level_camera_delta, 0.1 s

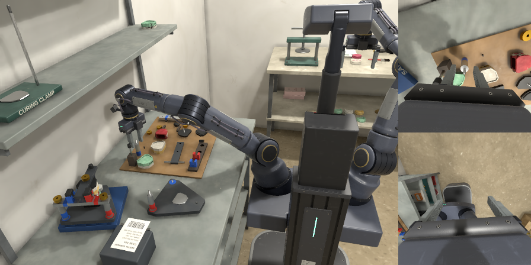R 632 488 1248, 0 100 0, 96 0 -27, 110. L -325 713 1105, 0 100 0, 57 0 82, 42. Base. Camera 799, -4 53 85, 100 7 0

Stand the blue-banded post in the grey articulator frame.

R500500500500500500500 L500519501500500500490 B500500500
